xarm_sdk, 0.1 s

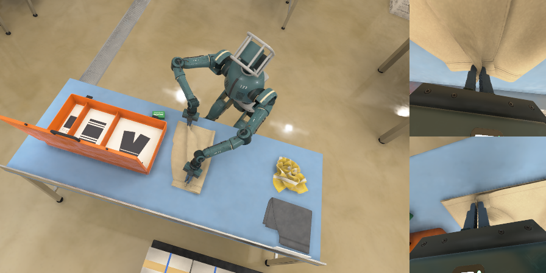R 450 -66 34, 14 9 -99, -54 84 0, 5. L 733 252 32, 50 17 -85, -31 95 0, 8. Base. Camera 1172 580 1599, -41 -28 -87, -74 66 14
right.set_servo_cartesian([449.9, -65.8, 34.5, 179.9, 9.9, -147.1])
right.set_gripper_position(36)
left.set_servo_cartesian([732.7, 252.3, 32.3, 179.7, 32.1, -162.3])
left.set_gripper_position(66)
base.move(0.0, 0.0, 0.0)

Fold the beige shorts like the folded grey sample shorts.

right.set_servo_cartesian([451.3, -68.6, 33.5, 180.0, 9.9, -147.1])
right.set_gripper_position(167)
left.set_servo_cartesian([734.0, 249.5, 31.2, 179.5, 32.5, -162.9])
left.set_gripper_position(174)
